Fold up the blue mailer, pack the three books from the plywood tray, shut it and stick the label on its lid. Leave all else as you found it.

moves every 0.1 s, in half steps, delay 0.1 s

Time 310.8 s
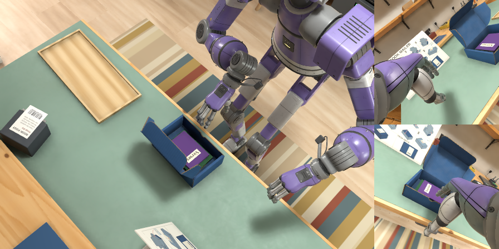C560 R549831447498599489424491435091t515493624i521597627m504601625r487601622e545819532 L595817374480598492591521536052t515487624i521420625m504420625r487419621e676806429

hold
hold
hold
hold
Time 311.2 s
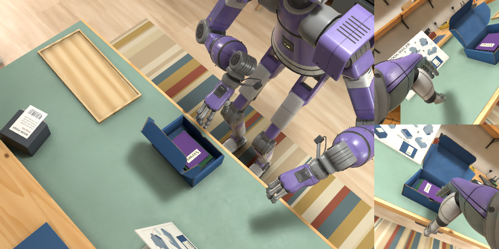C560 R548832446498599489424491435091t515493624i521597627m504601625r487601622e545819532 L593817374481598492591521536052t515487624i521420625m504420625r487419621e676806429

hold
hold
hold
R456494510496496500500t500503500m500497500r500497500 L454502498506500504500t500496500i500503500m500503500r500503500
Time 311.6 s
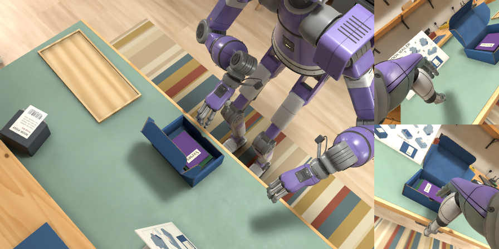C560 R548832446498599489424491435091t515493624i521597627m504601625r487601622e545819532 L594817374481598492591521536052t515487624i521420625m504420625r487419621e676806429

R410490518492490498500t500509500i500498499m500491500r500492500 L406506494512500508500t500495500i500505500m500504500r500505500
R388490522492488496500t500512500i500495499m500488500r500489500 L384506491514502508500t500495500m500504500r500505500
R386490523492488496500t500511500m500488500r500489500e430450574 L384506493514502508500t500499500i500501500m500499500r500504500e408516456
R390488522490490498500t500511500i500498498m500488500r500489500e434444572 L386506493514500510500t501490499i500505499m500502500e402516468
